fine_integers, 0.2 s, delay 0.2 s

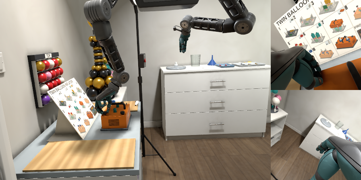R 371 -140 394, 0 0 -100, 100 -1 0, 96, tips 15 -12 123, 21 106 124, 4 106 125, -13 107 122. L -112 366 109, -1 0 -100, 27 -96 -1, 15, tips 17 -30 124, 24 -58 125, 6 -61 125, -10 -43 56. Base. Camera -1239 100 476, 97 7 -22, 6 -100 -6
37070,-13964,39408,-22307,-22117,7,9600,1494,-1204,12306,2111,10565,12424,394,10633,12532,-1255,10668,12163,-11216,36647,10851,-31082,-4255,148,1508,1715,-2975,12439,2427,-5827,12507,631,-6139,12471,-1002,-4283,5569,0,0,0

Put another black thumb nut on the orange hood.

37033,-13898,39403,-22304,-22113,4,9600,1492,-1200,12307,2112,10562,12425,393,10631,12533,-1256,10666,12164,-11142,36716,10827,-29882,9617,114,18,1575,-4386,12038,2317,-5333,12340,618,-5606,12279,-999,-4246,5628,-24,-3,0
